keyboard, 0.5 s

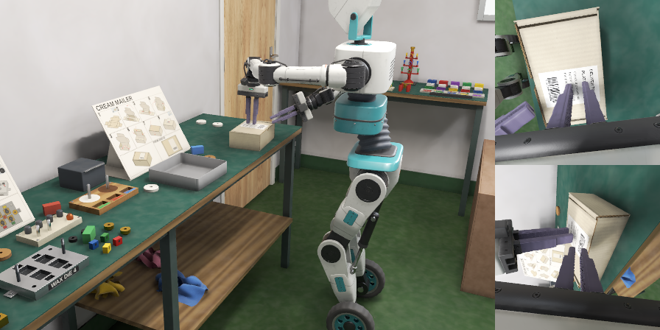R 125 588 2207, -91 42 -4, 42 90 -15, 10. L 25 600 2221, -3 100 1, -94 -3 34, 19. Base. Camera 696, 0 34 94, 100 -1 0

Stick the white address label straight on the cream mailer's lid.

R> d13 r26 w81 k7 l20 z40 L> d39 f6 s14
